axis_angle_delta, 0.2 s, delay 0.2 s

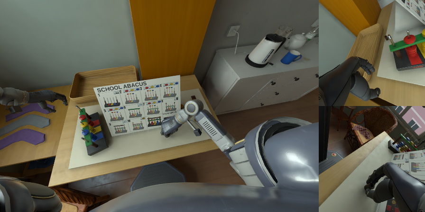R 310 -110 41, 1 0 -100, -15 99 0, 11, tips 15 30 125, 24 55 126, 7 56 126, -10 40 65, -21 39 59. L 550 464 140, 0 0 -100, -64 77 0, 46, tips 15 -16 125, 24 -78 126, 6 -77 125, -10 -40 66, -22 -39 60. Base. Head -11 57. Camera 101 -12 690, 53 -11 -84, -20 -98 0

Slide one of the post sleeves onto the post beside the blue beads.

right position: 0.1 3.4 5.5; gripper: 0.0; thumb: 0.1 1.3 -0.4; index: -0.1 -0.6 -0.3; middle: 0.0 -0.7 -0.3; ring: 0.0 0.0 -0.4; little: 0.1 0.0 -0.4
left position: 0.0 0.0 0.0; gripper: 4.6; thumb: 0.0 0.0 0.0; index: 0.0 0.0 0.0; middle: 0.0 0.0 0.0; ring: 0.0 0.0 0.0; little: 0.0 0.0 0.0
base: 0.0 0.0 0.0
head: -0.2 0.0
